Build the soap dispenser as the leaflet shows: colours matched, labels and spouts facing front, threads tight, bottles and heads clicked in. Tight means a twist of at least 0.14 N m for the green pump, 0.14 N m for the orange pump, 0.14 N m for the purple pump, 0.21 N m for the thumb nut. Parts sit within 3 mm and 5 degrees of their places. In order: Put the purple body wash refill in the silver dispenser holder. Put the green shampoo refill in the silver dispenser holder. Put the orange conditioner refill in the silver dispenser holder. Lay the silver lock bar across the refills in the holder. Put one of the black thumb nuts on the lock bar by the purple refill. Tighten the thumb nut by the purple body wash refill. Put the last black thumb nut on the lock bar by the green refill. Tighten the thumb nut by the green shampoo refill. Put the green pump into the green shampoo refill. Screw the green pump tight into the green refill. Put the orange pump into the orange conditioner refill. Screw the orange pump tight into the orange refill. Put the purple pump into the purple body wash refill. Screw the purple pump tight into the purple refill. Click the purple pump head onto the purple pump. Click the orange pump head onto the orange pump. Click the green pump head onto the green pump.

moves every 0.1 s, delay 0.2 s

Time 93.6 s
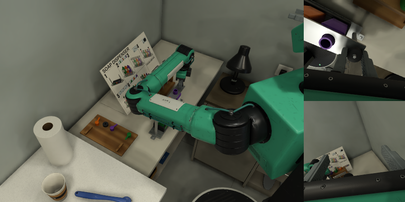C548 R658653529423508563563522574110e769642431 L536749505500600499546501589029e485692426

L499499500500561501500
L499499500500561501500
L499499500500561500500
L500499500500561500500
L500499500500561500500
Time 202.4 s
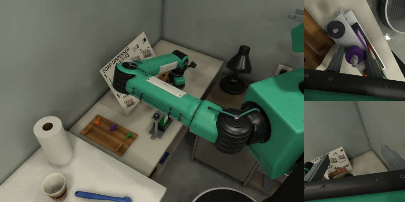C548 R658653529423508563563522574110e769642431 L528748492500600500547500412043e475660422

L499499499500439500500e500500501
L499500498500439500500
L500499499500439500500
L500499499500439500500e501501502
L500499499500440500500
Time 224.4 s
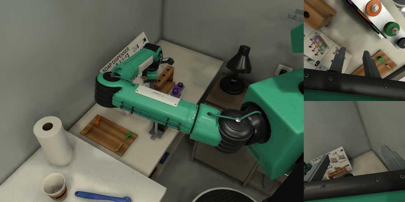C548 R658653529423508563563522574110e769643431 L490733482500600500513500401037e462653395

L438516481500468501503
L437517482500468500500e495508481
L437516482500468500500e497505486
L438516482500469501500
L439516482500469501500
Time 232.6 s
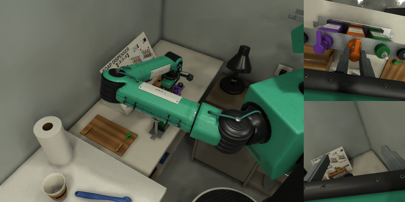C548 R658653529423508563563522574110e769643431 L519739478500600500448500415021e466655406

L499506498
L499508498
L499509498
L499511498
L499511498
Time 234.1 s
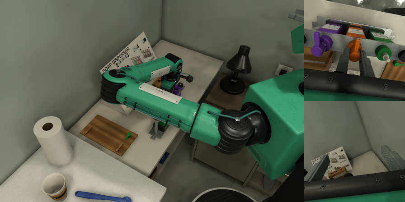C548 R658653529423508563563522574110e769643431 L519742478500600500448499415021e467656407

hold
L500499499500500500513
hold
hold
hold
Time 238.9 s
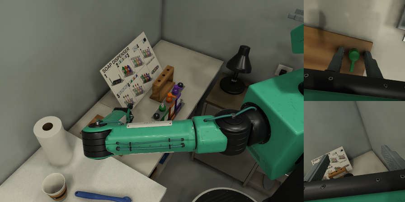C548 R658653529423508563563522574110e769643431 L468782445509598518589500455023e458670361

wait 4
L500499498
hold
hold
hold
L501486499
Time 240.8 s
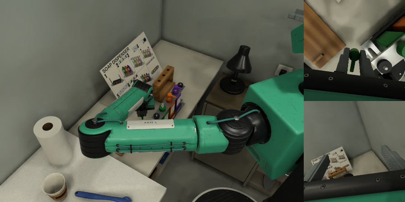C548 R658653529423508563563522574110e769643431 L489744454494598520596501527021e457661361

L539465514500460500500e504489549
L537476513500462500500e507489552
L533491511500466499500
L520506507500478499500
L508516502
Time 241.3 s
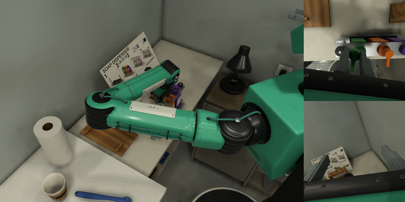C548 R658653529423508563563522574110e769642431 L508730462482598512558501582021e459656385

L501513499
L499505498
hold
hold
L500500499
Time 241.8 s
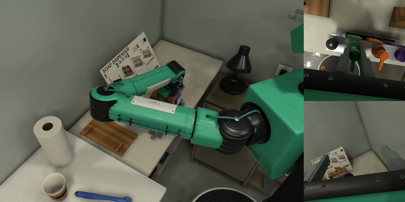C548 R658653529423508563563522574110e769643431 L510735462482598510551501586021e460658389

L500502499
L499504498500499500500
L499504498
L499504499
L500504499
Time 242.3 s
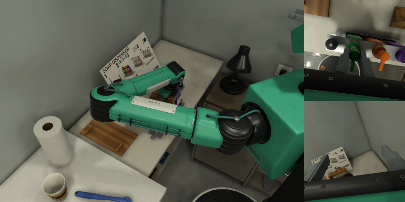C548 R658653529423508563563522574110e769643431 L510736462482598510551501586021e460659389

L500505499
L500505499
L500505498
hold
hold
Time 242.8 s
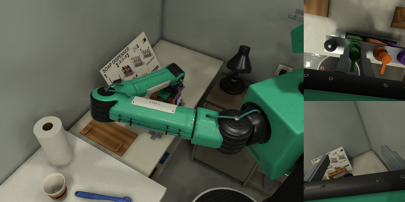C548 R658653529423508563563522574110e769643431 L510739463481598510551501586021e460660390

hold
L500502498
L500504498
L500506498
L500507498
L500507498
L500509498
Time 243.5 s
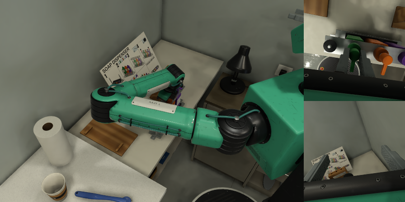C548 R658653529423508563563522574110e769643431 L510740463481598510551501586021e460661390

L500511498
L500511499
L500510499
hold
L499500499
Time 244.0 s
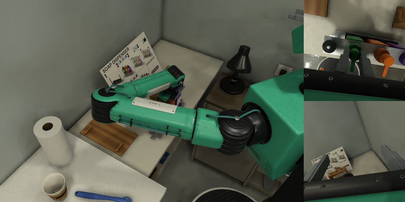C548 R658653529423507563563522574110e769643431 L510741463481598510550501586021e460662390

L500500499
L500500499500500500500
hold
hold
hold
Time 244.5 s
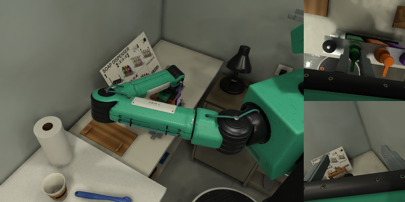C548 R658653529423508563563522574110e769643431 L510741463481598510551501586021e460662390

L500500498500500500513
hold
hold
hold
hold
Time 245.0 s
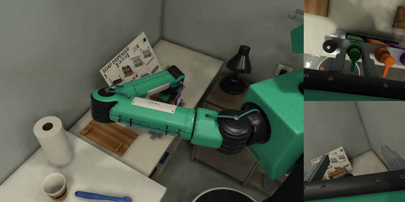C548 R658653529423508563563522574110e769643431 L510741462481598510550501586034e460662390

hold
L500487499
L501473498500500500511
L503459493
L506453486500500500532e498481489
L510454477e498481486
L513461471500500500514e497483483
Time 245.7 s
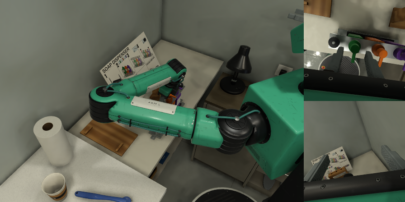C548 R658653529423508563563522574110e769643431 L511726460481598510551501586066e460656386

L512474472
L509484479
L504493488
hold
hold
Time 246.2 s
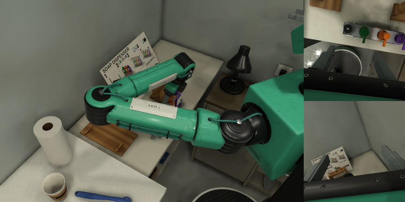C548 R658653529423508563563522574110e769643431 L516714449481598510551501586080e459651380

hold
hold
hold
hold
hold
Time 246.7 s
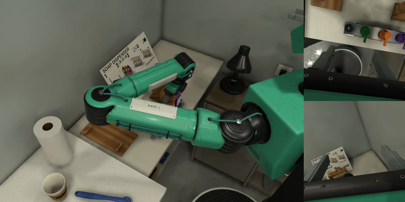C548 R658653529423508563563522574110e769643431 L516714449481598510551501586080e459651380

hold
hold
hold
hold
hold
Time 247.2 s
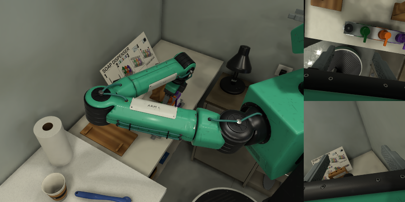C548 R658653529423508563563522574110e769643431 L516714449481598510551501586080e459651380

done
